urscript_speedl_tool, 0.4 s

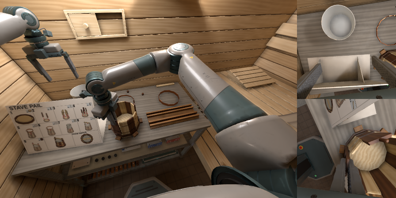R -189 475 298, 0 100 0, 28 0 96, 7. L -483 310 485, 0 100 0, 97 0 24, 128. Base. Camera 1508, 0 71 71, 100 0 0

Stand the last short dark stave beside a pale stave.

speedl(in_tool([0.000, 0.010, 0.041, 0.00, -0.01, 0.00]), a=5) # right
rq_move(255) # right
speedl(in_tool([0.000, 0.000, 0.000, 0.00, 0.00, 0.00]), a=5) # left
rq_move(0) # left
set_base([0.000, 0.000, 0.000])
